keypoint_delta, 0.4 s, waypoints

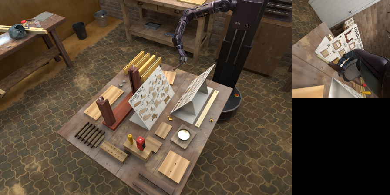R 225 1058 1249, -21 91 -37, 67 -14 -73, 7, tips 6 31 102, 21 48 103, 1 53 105, -8 34 48, -16 30 49. Base. Camera 1232, -6 77 64, 100 8 0

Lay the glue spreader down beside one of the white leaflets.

R500500500505499495496500506t509529484i497486493m503483491r500500500l501501500 B518561474
